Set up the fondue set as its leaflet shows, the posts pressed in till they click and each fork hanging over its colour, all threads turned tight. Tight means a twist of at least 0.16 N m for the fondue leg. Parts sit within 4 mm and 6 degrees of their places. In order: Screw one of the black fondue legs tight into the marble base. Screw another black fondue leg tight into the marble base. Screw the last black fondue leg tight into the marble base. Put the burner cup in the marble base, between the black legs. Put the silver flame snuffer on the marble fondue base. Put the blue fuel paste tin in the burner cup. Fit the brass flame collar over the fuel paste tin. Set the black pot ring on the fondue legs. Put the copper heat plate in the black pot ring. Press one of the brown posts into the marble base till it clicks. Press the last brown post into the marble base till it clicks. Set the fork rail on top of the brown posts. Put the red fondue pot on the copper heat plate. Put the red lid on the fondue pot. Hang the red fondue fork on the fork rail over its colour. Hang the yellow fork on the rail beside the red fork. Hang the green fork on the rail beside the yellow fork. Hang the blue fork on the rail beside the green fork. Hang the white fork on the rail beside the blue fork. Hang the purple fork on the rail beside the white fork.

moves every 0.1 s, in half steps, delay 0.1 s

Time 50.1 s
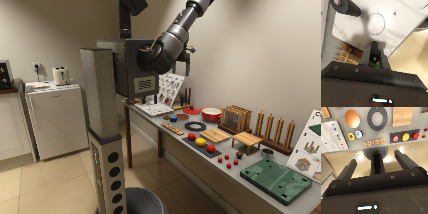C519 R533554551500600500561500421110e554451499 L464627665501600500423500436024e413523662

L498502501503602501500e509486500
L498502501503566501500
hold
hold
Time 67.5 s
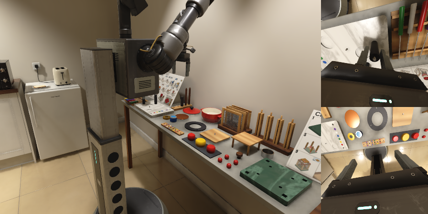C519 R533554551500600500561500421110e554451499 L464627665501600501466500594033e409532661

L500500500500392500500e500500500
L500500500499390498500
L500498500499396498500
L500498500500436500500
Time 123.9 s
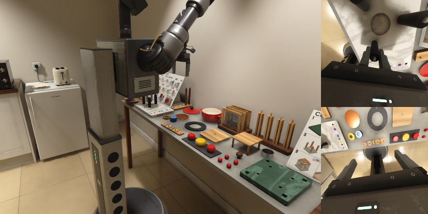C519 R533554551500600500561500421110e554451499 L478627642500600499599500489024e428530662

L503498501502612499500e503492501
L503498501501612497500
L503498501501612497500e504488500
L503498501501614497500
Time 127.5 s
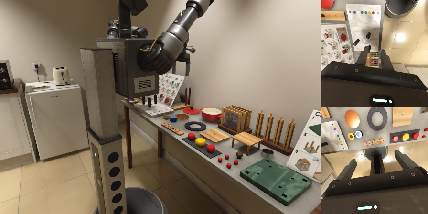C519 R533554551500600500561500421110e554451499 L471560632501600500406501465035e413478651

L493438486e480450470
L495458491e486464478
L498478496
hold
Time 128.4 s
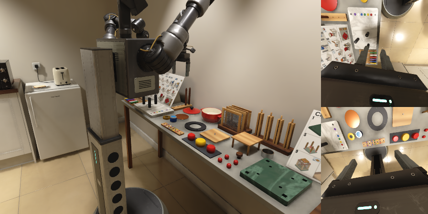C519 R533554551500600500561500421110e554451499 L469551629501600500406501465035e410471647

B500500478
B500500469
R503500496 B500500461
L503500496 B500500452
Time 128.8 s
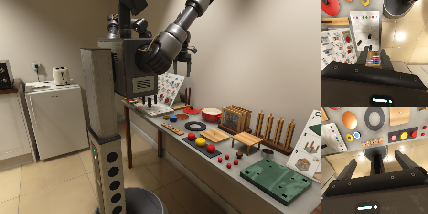C519 R536554545500600500555500417110e553451490 L478551628501600500404501472035e423471649

B500500445
B500500440
L502498499 B500500435
L502498499500502500500 B500500429
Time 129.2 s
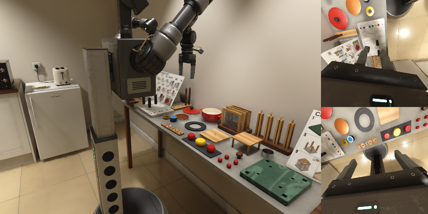C519 R541554529500600500540500408110e549451472 L498551621501600500401501488035e449471651

R501500497 B500500424
B500500421
L501500497 B500500420
B500500417
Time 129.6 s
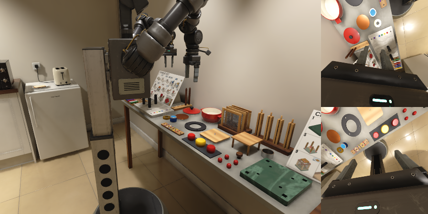C519 R544554507500600500519500402110e538451449 L523551606500600499401501512035e483471647

B500500417
B500500417
B500500418
B500500421
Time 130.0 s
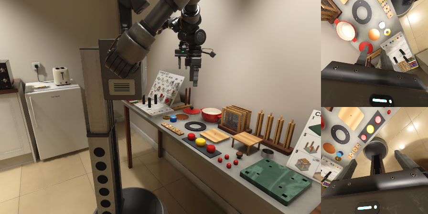C519 R542554484500600500494500400110e522451428 L546551584500600499407501536035e517471634

B500500424
B500500428
B500500433
B500500440
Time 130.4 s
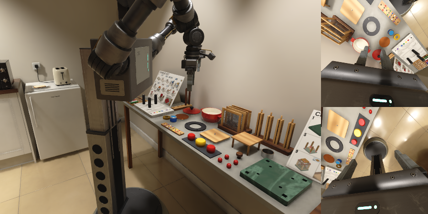C519 R535554463500600500472500404110e504451414 L561551561500600499417500555035e543471616

L498500501 B500500448
B500500454
L499500503 B500500462
B500500471
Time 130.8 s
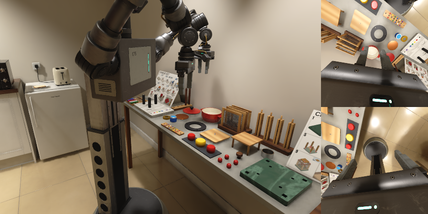C519 R527554451500600500458500409110e490451407 L568551543500600499426500567035e557471602

R501500502 L499500503 B500500479
B500500488
R502500504 L500500504500498500500 B502500497
B510500507
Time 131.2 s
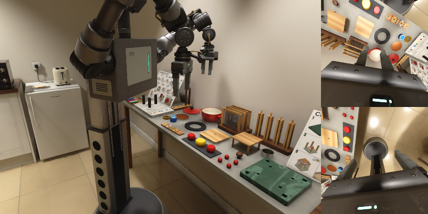C519 R524554446500600500453500412110e487451406 L570551536500600499430500571035e561471598

L501500502 B523500516
B537501524
B548501531
R512504496 L512504496 B556502535
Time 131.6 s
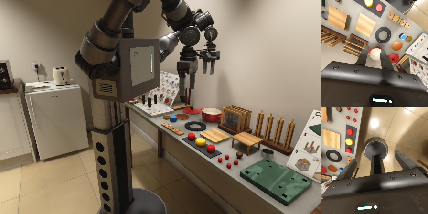C519 R537554446500600500458500409110e506451402 L577550538501600499426501567035e568471599

B561502538
B562502538
B561502537
B556502535
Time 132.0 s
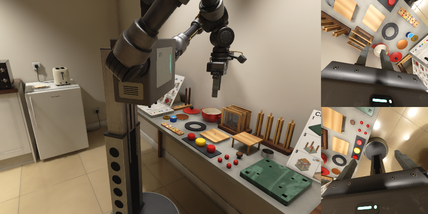C519 R567554445500600500468500405110e541451398 L597551541500600499419500558035e580471601

B547501529
B538501523
B524501515
R491496500 L491496500 B510500507
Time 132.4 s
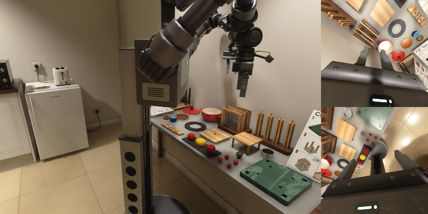C519 R590554447499600500476500403110e563451398 L612551545500600500414500551035e588471603

hold
L490496498
hold
hold
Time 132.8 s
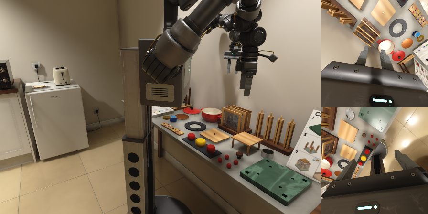C519 R589554447500600500476500403110e563451398 L611550546501600499414501551035e588471602

hold
hold
hold
hold
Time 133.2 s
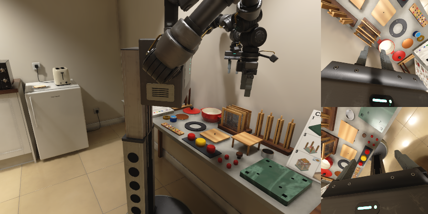C519 R591554447500600500476500403110e563451398 L612551546500600499414500551035e588471602

hold
hold
L511518478500498500539
L519536454500496500500
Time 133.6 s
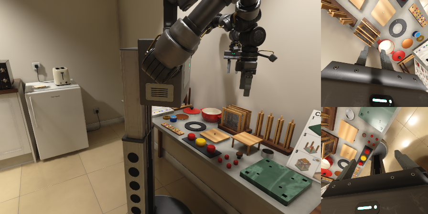C519 R590554447500600500476500403110e563451398 L612551545500600499414501551035e590471601

L527552430500492500500
L532562414500486500500
L534568406500482500500
L538570404500480500500e572524395
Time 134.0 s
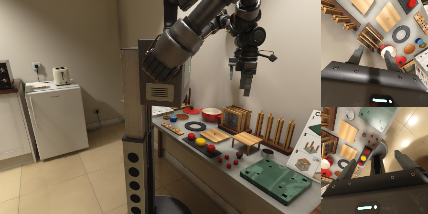C519 R590554447500600500476500403110e563451398 L618563530500600500410500544073e605473583

L536572405499480498500e566530393
L536572405499480498500e560540394
L536570405497480499500e551548399
L536572405498480501500
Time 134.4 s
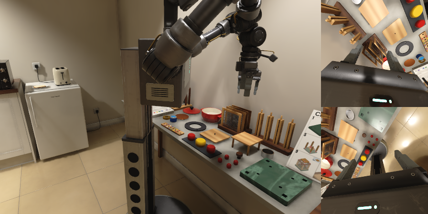C519 R590554447500600500476500403110e563451398 L625578510500600500405500531074e618481561

L536572405499480498500
L534572406499480498500
L535576407499480498500
L535582412499480498500
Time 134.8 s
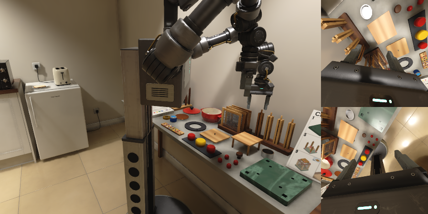C519 R590554447500600500476500403110e563451398 L633594489499600500401499516074e625495539

L533588420499480498500
L529594426499480498500
L523598441499482498500
L518598457500486500500
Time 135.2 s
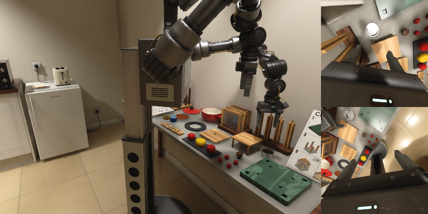C519 R590554447500600500476500403110e563451398 L639613473500600500400500502074e626513521

L512588476499490498500
L508574489
L504554498
L501540502
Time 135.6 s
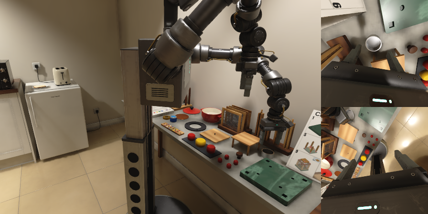C519 R590554447500600500476500403110e563451398 L641631468500600500400500496074e624526515

L501522502
L500508500500500500500
hold
hold
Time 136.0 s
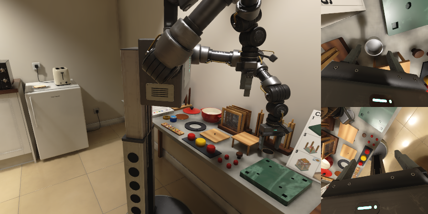C519 R590554447500600500476500403110e563451398 L641635468500600500400500496074e624528514

L503516501
L505534502
L503538501e495540498
L501530502e496530500
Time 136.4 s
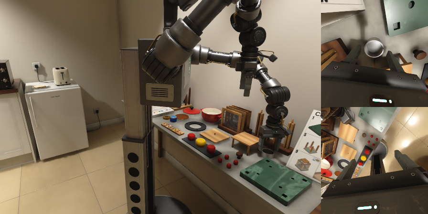C519 R590554447500600500476500403110e563451398 L642639468500600500400500496074e623533514

L500518500e496514497
Le498504496
hold
hold
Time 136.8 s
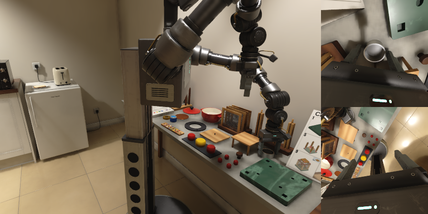C519 R590554447500600500476500403110e563451398 L642643468500600500400500496074e623535513

L500500500500500500460
L500500500500500500460
L498500501500500500460
hold
L500498500500500500460
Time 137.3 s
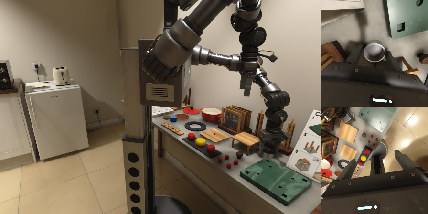C519 R590554447500600500476500403110e563451398 L642643468500600500400500496057e623535513

L500498500500500500490
L500496500500500500490
L500480500500500500490
L502462499
L500448500
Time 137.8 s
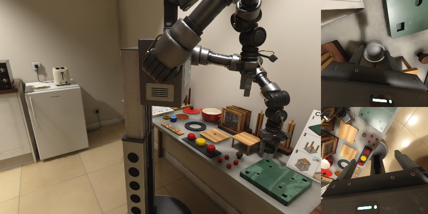C519 R590554447500600500476500403110e563451398 L642640468500600500400500496057e623532514

L498440505
L493428513
L488414520
L485408528
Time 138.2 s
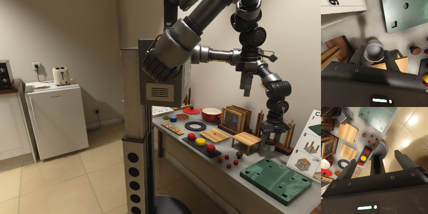C519 R590554447500600500476500403110e563451398 L641626470500600500400500496057e626521520

L483408532
L483408532
L483410532
L483420529
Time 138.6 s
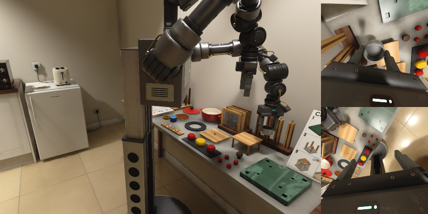C519 R590554447500600500476500403110e563451398 L638607476500600500400500496057e626506530

L486430525
L490448519
L493466513
L496484505
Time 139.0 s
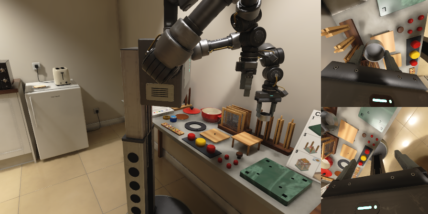C519 R590554447500600500476500403110e563451398 L635593481500600500400500496057e625498536

hold
L500498500
hold
B500500501
